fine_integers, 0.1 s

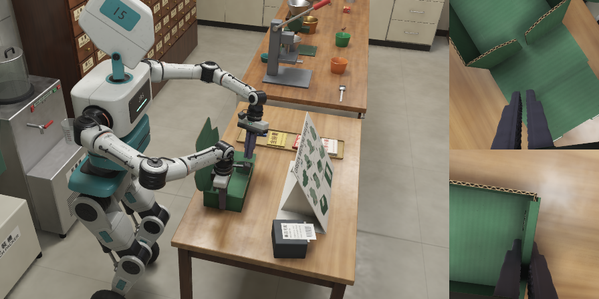R 503 -117 826, 1 2 -100, 0 -100 -2, 9. L 543 185 857, -5 -25 -97, -91 40 -6, 8. Base. Camera 795 -1432 2033, -18 80 -58, 97 23 2
50333,-11721,82557,-31189,-58,-108,883,54252,18537,85679,16027,-24723,2783,778,0,0,0

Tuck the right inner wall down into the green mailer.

50186,-11764,82542,-30781,-43,-27,26,52481,22540,86747,12138,-27192,3568,57,-6,-1,-1
